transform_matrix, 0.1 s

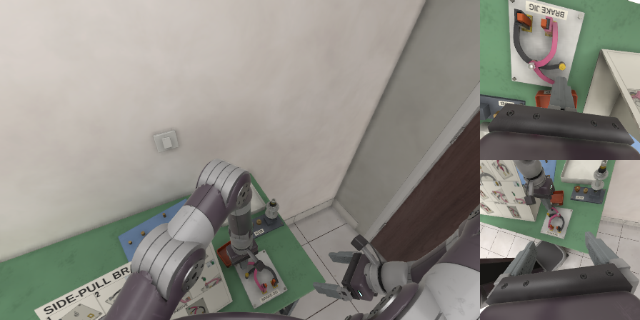R 263 -235 254, 36 55 -75, 79 -61 -7, 94. L 358 -8 62, -8 -4 -100, -45 89 0, 0. Base. Camera 20 -1 909, 72 1 -70, 1 -100 0
right matrix: 0.501 0.788 0.359 0.263 0.566 -0.612 0.552 -0.235 0.654 -0.074 -0.753 0.254; gripper: 0.094
left matrix: -0.890 -0.450 -0.077 0.358 -0.448 0.893 -0.039 -0.008 0.086 0.000 -0.996 0.062; gripper: 0.000
base: 0.000 0.000 0.000

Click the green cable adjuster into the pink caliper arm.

right matrix: 0.502 0.787 0.358 0.265 0.567 -0.612 0.551 -0.234 0.653 -0.074 -0.754 0.254
left matrix: -0.888 -0.450 -0.092 0.358 -0.448 0.893 -0.034 -0.007 0.098 0.011 -0.995 0.058
